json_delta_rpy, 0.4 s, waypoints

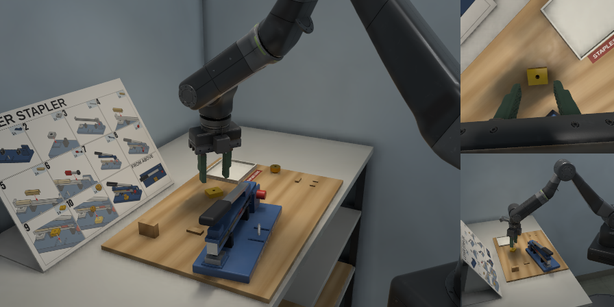R 593 303 910, 10 1 -99, 14 -99 0, 47. Base. Camera -324 558 1349, 88 -28 -38, -31 -95 -1

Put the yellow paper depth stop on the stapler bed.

{"arm": {"position": {"x": 2.4, "y": -0.2, "z": -39.8}, "rotation": {"roll": 0.2, "pitch": -0.2, "yaw": 0.2}}, "base": {"forward": 0.0, "left": 0.1, "turn_left": 0.0}}
